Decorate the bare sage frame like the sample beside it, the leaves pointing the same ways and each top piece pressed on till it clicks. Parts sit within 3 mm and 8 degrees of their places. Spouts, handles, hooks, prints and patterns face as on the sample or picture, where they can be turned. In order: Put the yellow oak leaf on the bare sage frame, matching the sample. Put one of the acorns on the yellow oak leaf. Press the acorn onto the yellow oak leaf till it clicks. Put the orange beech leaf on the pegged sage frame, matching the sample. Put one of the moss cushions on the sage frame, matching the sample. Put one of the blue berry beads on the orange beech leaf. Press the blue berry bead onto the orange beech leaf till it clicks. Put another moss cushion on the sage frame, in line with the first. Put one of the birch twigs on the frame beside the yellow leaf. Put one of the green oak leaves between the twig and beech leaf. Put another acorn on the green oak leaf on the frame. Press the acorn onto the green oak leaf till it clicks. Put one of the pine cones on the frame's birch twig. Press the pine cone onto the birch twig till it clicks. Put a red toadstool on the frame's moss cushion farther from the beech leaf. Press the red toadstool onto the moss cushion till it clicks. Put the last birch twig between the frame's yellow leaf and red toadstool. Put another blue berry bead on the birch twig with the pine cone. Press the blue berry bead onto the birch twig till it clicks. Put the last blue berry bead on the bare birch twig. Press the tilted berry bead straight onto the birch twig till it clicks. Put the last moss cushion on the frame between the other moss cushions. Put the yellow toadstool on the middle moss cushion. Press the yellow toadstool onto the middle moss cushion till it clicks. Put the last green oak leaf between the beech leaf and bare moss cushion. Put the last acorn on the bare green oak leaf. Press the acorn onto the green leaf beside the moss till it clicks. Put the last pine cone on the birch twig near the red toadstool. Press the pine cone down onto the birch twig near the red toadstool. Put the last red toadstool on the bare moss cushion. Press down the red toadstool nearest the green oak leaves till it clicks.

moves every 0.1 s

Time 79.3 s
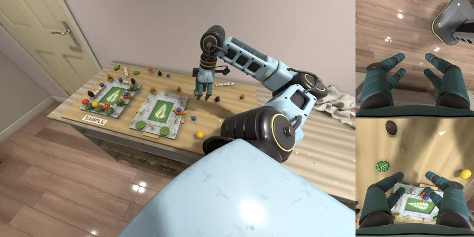C553 R530595360500600499501499400042t519471631i519529631m481529631r481471631e592561320 L385594204500600500600500493039t519527631i519472631m481472631r481528631e417560137 E453553

R545510545501497500500
R545511545
R545512545501497499500t500505500i500495500m500495500r500505500e500499500
R545512545e496498506
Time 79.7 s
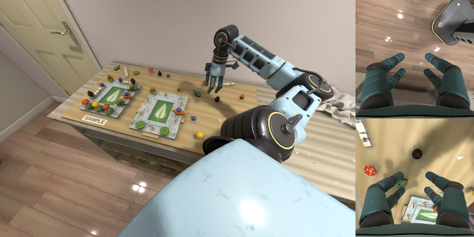C553 R546599377499600499505499400041t519472631i519529631m481529631r481471631e593561319 L385594204500600500600500493039t519527631i519472631m481472631r481528631e417560137 E453553

R545512545502498499500t500505500i500495500m500495500r500505500e494497509
R545511545502498499500t500503499i500495499m500495499r500505499e492494512
R544511545502497499500t500509498i500485496m500485496r500515496e489491515
R544511544501497499500t500503500i500495499m500495499r500506499e485488519
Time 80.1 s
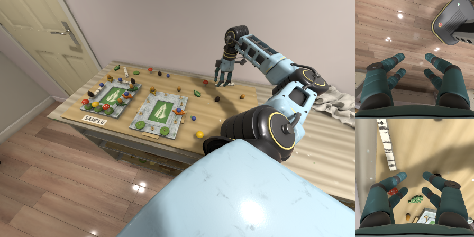C553 R561604393499600499507499400027t519478630i519521630m481521630r481479630e590559323 L385594204500600500600500493039t519527631i519472631m481472631r481528631e417560137 E453553

R542511543t500508498i500489497m500489497r500511497
R535512536501498499500t500496501i500506502m500506502r500494502
R526511527r500493502
R515507515502499499500
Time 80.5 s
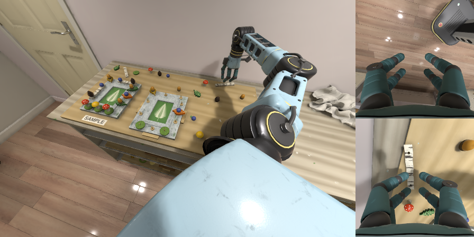C554 R574608406499600498510498401023t519479630i519518630m481518630r481482630e582554331 L385594203500600500600500493039t519527631i519472631m481472631r481528631e417560137 E453553

R507502506
hold
hold
hold
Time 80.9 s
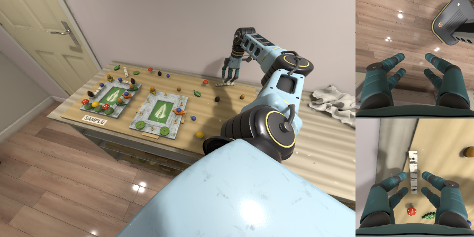C553 R576609408500600500510500401029t519477631i519522631m481522631r481478631e582553332 L385594204500600500600500493039t519527631i519472631m481472631r481528631e417560137 E453553

hold
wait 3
R500498498
hold
hold
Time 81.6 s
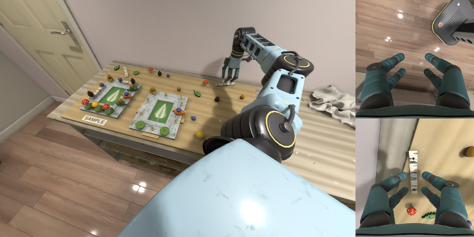C553 R576609408500600500510500401029t519477631i519522631m481522631r481478631e582553331 L385594204500600500600500493039t519527631i519472631m481472631r481528631e417560137 E453553

hold
R500514500
R499527500500499500500
R500529500
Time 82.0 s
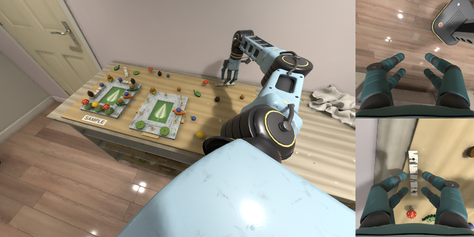C553 R575613408500600500511500401029t519477631i519522631m481522631r481478631e581554332 L385594204500600500600500493039t519527631i519472631m481472631r481528631e417560137 E453553

R500521500t500504500i500495500m500495500r500505500
R501511499
Rt500504500i500495500m500495500r500505500
Rt500504500i500495500m500495500r500505500
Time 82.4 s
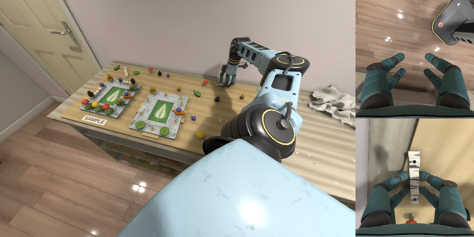C553 R575619408500600500511500401021t519481631i519518631m481518631r481481631e581554333 L385594204500600500600500493039t519527631i519472631m481472631r481528631e417560137 E453553

Rt500504500r500505500
Rt500501500i500499500m500499500r500501500
Rt500502499i500494498m500494498r500506498
Rt500505498i500489496m500489496r500511496
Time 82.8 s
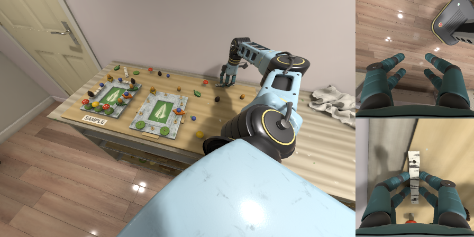C553 R576618408500600500511500401017t519483631i519516631m481516631r481483631e581554333 L385594204500600500600500493039t519527631i519472631m481472631r481528631e417560137 E453553

R500499499t500507497i500487495m500487495r500513495
R499492499500499500500
R497484498500497500500
R489474495500489500500i500490496
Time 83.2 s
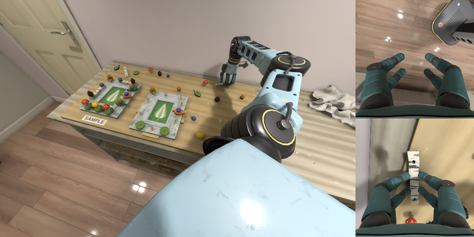C554 R575616408500600500513500401014t519484630i519514631m481514631r481484631e581554332 L385594203500600500600500493039t519527631i519472631m481472631r481528631e417560137 E453553

R480468491500481500500
R470473487500471500500
R464483484500465500500
R461491483500461500500
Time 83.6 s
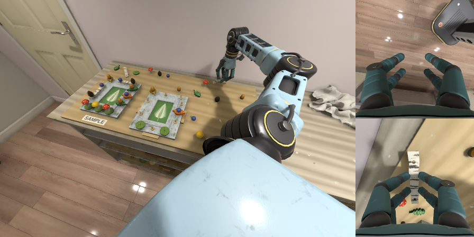C553 R566607405500600500542500409014t519484630i519514631m481514631r481484631e584554330 L385594204500600500600500493039t519527631i519472631m481472631r481528631e417560137 E453553

R460495483500460500500
R459496483500460501500
R459497483499460501500
R459496483499459501500
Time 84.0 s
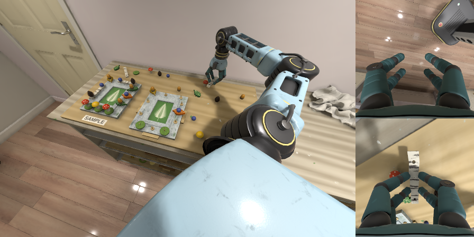C553 R551606399501600500580500440014t519484630i519514631m481514631r481484631e584554330 L385594204500600500600500493039t519527631i519472631m481472631r481528631e417560137 E453553

R459496484500459501500
R459497483500460501500
R459497483500460500500
R460497483499460500500
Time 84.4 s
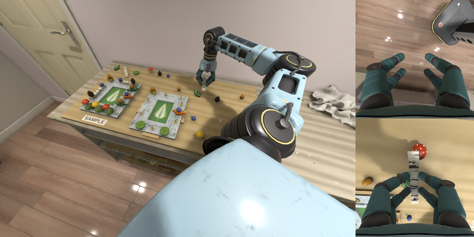C553 R537605393500600500599500486014t519484630i519514631m481514631r481484631e582553331 L385594204500600500600500493039t519527631i519472631m481472631r481528631e417560137 E453553

R459497484499460500500
R460497484499461501500
R459497484500461501500
R460497483500460501500e485492510
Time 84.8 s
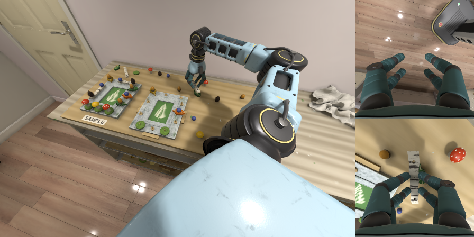C553 R522604388501600500594500535014t519484630i519514631m481514631r481484631e577551335 L385594203500600500600500493039t519527631i519472631m481472631r481528631e417560137 E453553

R460498483500460501500e483490511 Le500496500
R460497483500460501500e480489511
R460498484500461501500e479491511
R461498484500462500500e478491511
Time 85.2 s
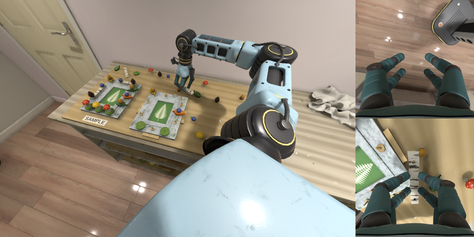C553 R507604382500600500565500576014t519484630i519514631m481514631r481484631e571548339 L385595203500600500600500493039t519527631i519472631m481472631r481528631e417560137 E453553

R464501485500464500500e478491510
R470505488500471500500
R479509491500478501500
R488507494500488501500
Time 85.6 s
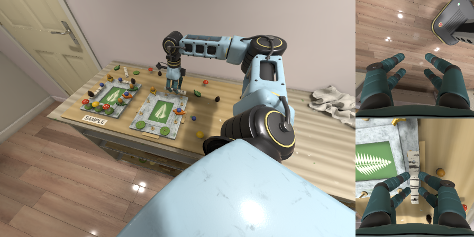C553 R496605377501600500532499595014t519484630i519514631m481514631r481484631e564545342 L385594203500600500600500493039t519527631i519472631m481472631r481528631e418560137 E453553

R496503497
hold
hold
hold
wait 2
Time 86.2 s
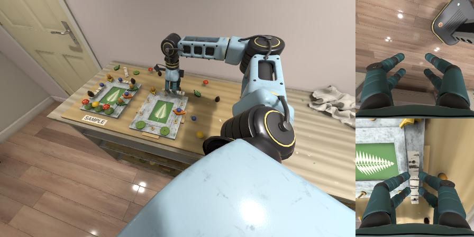C553 R495606377500600500528500596014t519484630i519514631m481514631r481484631e563545343 L385594203500600500600500493039t519527631i519472631m481472631r481528631e417560137 E453553

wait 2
R501503500
R502507501
R502510501
R501510501
